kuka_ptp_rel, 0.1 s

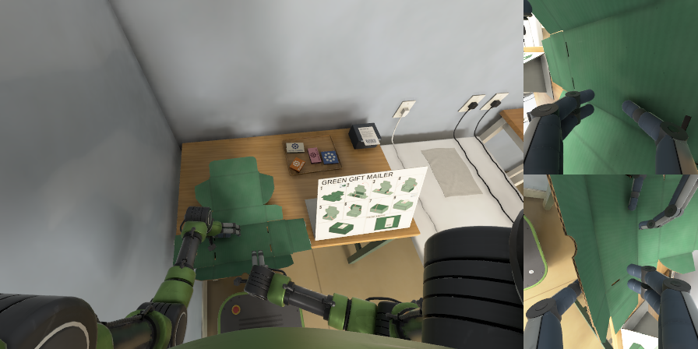R joints -64 -20 96 -1 -76 64, 276 -11 76, 66 0 -75, 75 0 66, 51, tips 0 -38 146, 12 31 147, -12 31 147. L joints -8 -3 74 0 -71 -82, 409 85 36, 0 -64 -77, 1 77 -64, 38, tips 0 25 144, 12 -31 147, -12 -31 147. Torso joints 833. Base. Camera 96 -8 1023, 51 -5 -86, -10 -99 0

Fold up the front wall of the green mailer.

R: PTP_REL {A1 2.62, A2 1.21, A3 -1.12, A4 0.04, A5 -0.04, A6 -2.63}
R: GRIP(35.7)
R: SET_thumb({thumb_x 0.0, thumb_y 1.0, thumb_z 0.1})
L: GRIP(59.8)
L: SET_thumb({thumb_x 0.0, thumb_y 1.4, thumb_z 0.0})
